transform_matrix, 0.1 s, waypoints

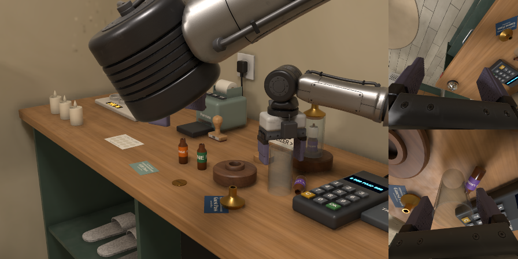R 454 -226 990, 0 0 -100, -68 -73 0, 75. L 487 138 1186, 0 0 -100, 0 -100 0, 94. Base. Camera 11 806 1420, 52 -79 -31, -84 -55 -1
right matrix: 0.729 -0.685 -0.002 0.454 -0.685 -0.729 -0.002 -0.226 0.000 0.003 -1.000 0.990; gripper: 0.075
left matrix: 1.000 0.000 0.000 0.487 0.000 -1.000 0.001 0.138 0.000 -0.001 -1.000 1.186; gripper: 0.094
base: 0.000 0.000 0.000

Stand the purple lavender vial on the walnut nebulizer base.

right matrix: 0.729 -0.685 -0.004 0.454 -0.685 -0.729 -0.003 -0.226 -0.001 0.005 -1.000 0.983; gripper: 0.067
left matrix: 1.000 0.000 0.000 0.487 0.000 -1.000 0.000 0.138 0.000 0.000 -1.000 1.186
